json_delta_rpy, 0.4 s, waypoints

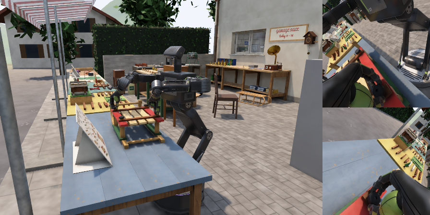R 583 -54 178, 1 0 -100, 15 -99 1, 24, tips 15 27 124, 25 65 125, 5 66 125, -10 42 56, -22 41 51. L 419 252 181, -1 -2 -100, 45 89 -2, 23, tips 17 -28 124, 25 -65 125, 5 -67 125, -10 -43 56, -22 -41 51. Base. Camera 1257 1431 592, -58 -78 -25, -80 60 0

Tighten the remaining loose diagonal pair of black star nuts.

{"right": {"position": {"x": -0.7, "y": -0.6, "z": 0.0}, "rotation": {"roll": 0.3, "pitch": 0.0, "yaw": 1.3}, "grip": 0.19, "thumb": {"thumb_x": 0.2, "thumb_y": -1.1, "thumb_z": 0.1}, "index": {"index_x": -0.2, "index_y": 1.2, "index_z": 0.1}, "middle": {"middle_x": 0.0, "middle_y": 1.0, "middle_z": 0.0}, "ring": {"ring_x": -0.5, "ring_y": -0.4, "ring_z": 0.3}, "little": {"little_x": 0.9, "little_y": -0.8, "little_z": 0.8}}, "left": {"position": {"x": 0.2, "y": -0.8, "z": 0.7}, "rotation": {"roll": 0.5, "pitch": -0.5, "yaw": 0.5}, "grip": 0.19, "thumb": {"thumb_x": -0.1, "thumb_y": 1.1, "thumb_z": 0.0}, "index": {"index_x": -0.4, "index_y": -1.1, "index_z": 0.0}, "middle": {"middle_x": 0.0, "middle_y": -1.1, "middle_z": 0.0}, "ring": {"ring_x": -0.2, "ring_y": -0.3, "ring_z": -0.2}, "little": {"little_x": 0.5, "little_y": 0.2, "little_z": 0.4}}}
